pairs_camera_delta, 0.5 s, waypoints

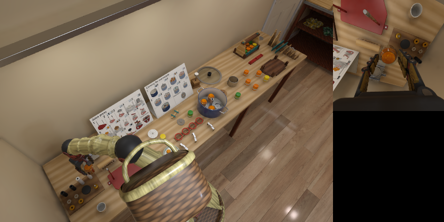R -483 342 1255, -1 58 82, -47 72 -51, 62. Base. Camera 1435, 0 -57 -82

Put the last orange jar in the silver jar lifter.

position x=+0 y=-1 z=+0 rotation rx=+0.0 ry=+0.0 rz=+0.0 grip=-9 | base forward=-5 left=-78 turn_left=+0.1
